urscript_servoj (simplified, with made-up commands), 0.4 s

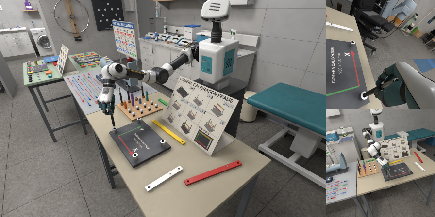R joints 73 -5 49 23 -87 -35, 716 -104 955, 0 4 -100, 71 70 2, 4, tips 17 40 123, 22 60 123, 3 57 120, -10 40 66, -22 39 60. Torso joints 277. Base. Camera 956 742 1466, -49 -71 -52, -81 59 -4
servoj([1.2706, -0.0788, 0.8504, 0.4042, -1.5129, -0.6183])
rq_move(245)
set_thumb([0.017, 0.040, 0.123])
set_index([0.022, 0.060, 0.123])
set_middle([0.003, 0.057, 0.120])
set_ring([-0.010, 0.040, 0.066])
set_little([-0.022, 0.039, 0.060])
set_torso([0.277])
set_base([0.000, 0.000, 0.0000])

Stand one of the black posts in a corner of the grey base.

servoj([1.2691, -0.0756, 0.8216, 0.4107, -1.4979, -0.6247])
rq_move(255)
set_thumb([0.017, 0.055, 0.118])
set_index([0.021, 0.052, 0.121])
set_middle([0.004, 0.052, 0.117])
set_little([-0.021, 0.039, 0.060])
set_base([0.000, 0.000, 0.0004])
